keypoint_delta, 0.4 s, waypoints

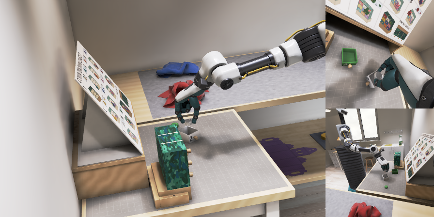R 10 686 1468, 0 100 0, -95 0 31, 12, tips 14 28 124, 15 66 126, 6 44 68, -10 41 61, -21 40 55. Base. Camera 772, -5 40 92, 99 11 0

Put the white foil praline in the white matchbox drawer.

R500500500488500504512500497t500504499i500495499m500500501r500500500l501500501 B467472517
